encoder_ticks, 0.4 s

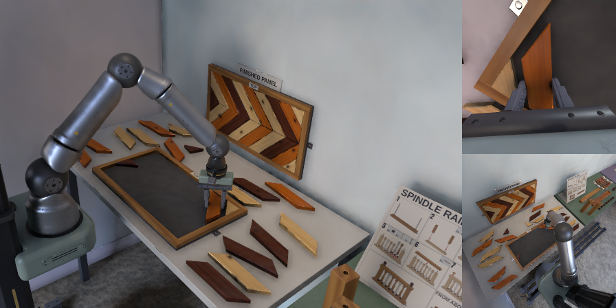R joints 5 37 -28 105 23 44 91, 496 -227 22, 0 0 -100, -69 72 0, 43. Torso joints 451. Base. Camera -322 -1102 888, 62 62 -49, 73 -68 6
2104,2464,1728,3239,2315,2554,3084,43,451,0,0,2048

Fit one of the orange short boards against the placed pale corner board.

2107,2469,1731,3240,2319,2548,3082,33,451,0,0,2048
